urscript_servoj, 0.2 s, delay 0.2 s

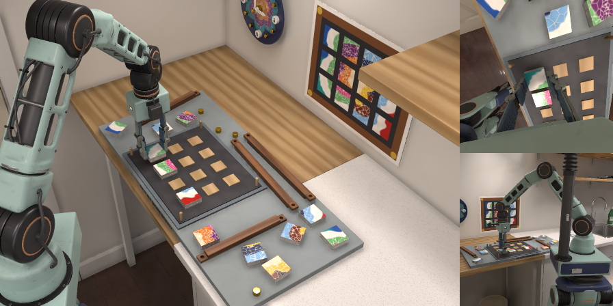R joints -58 34 5 99 -4 46 -50, 273 446 64, 0 0 -100, 91 42 0, 47. Torso joints 418. Base. Camera 324 -676 1000, 11 75 -65, 99 -14 0
servoj([-1.0050, 0.6006, 0.0904, 1.7354, -0.0722, 0.8082, -0.8717])
rq_move(168)
set_torso([0.418])
set_base([0.000, 0.000, 0.0000])

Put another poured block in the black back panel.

servoj([-1.0061, 0.6136, 0.0898, 1.7357, -0.0744, 0.7956, -0.8681])
rq_move(179)
